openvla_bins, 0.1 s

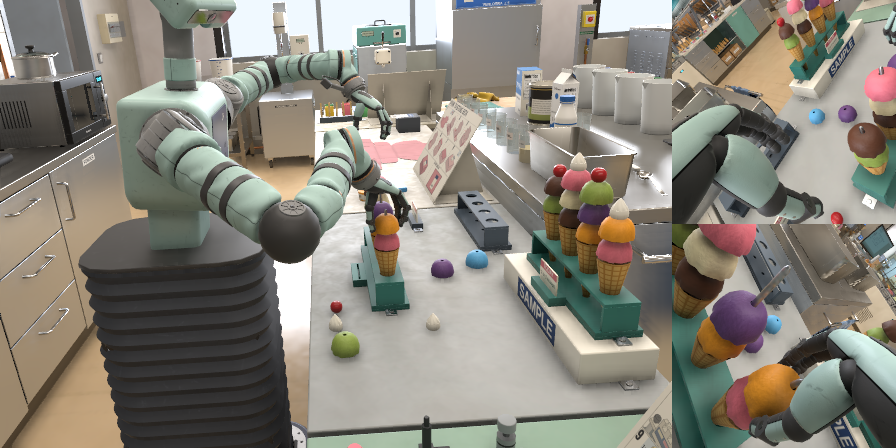R 103 -1 1171, 6 93 35, 87 -22 44, 50, tips 12 7 104, 18 70 106, 3 70 105. L 86 -228 1449, -2 98 17, -92 -9 39, 59, tips 13 -4 105, 18 -74 105, 4 -75 106. Base. Camera 1398, -6 -93 -35

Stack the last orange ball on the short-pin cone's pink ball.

128 127 128 128 128 128 186 128 127 128 128 129 128 128 129 128 128 128 128 128 128 128 185 128 128 128 128 128 128 128 128 128 128 128 128
